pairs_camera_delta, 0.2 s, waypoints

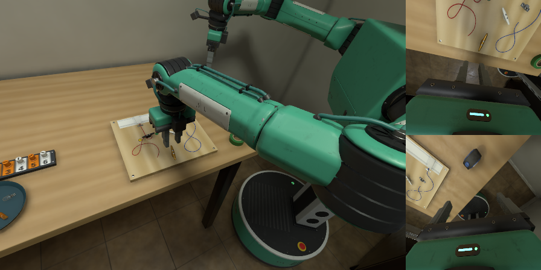R 34 -311 838, -14 68 72, 19 -69 70, 110. L -89 16 590, -13 69 71, 84 -31 45, 26. Camera 584, 14 -69 -71

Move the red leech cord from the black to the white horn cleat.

R: position x=+0 y=+0 z=+0 rotation rx=+0.0 ry=-0.1 rz=+0.0 | L: position x=-25 y=-1 z=+36 rotation rx=-1.4 ry=+5.9 rz=+6.7
